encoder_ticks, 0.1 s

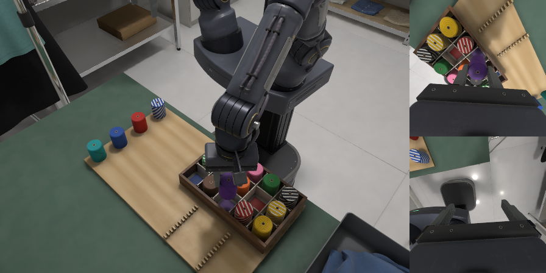R joints -10 -13 -13 121 -24 73 5, 281 -300 261, 0 0 -100, 0 -100 0, 110. L joints -7 34 -29 88 -3 55 35, 498 338 141, 0 -1 -100, 76 -65 0, 44. Torso joints 502. Base. Camera 806 611 780, -43 -49 -76, -75 66 -1
1933,1896,1904,3425,1774,2876,2106,110,1963,2438,1713,3054,2010,2673,2441,44,502,0,0,2048

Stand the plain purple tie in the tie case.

1933,1896,1904,3425,1774,2876,2106,110,1968,2442,1714,3055,2010,2667,2438,39,502,0,0,2048
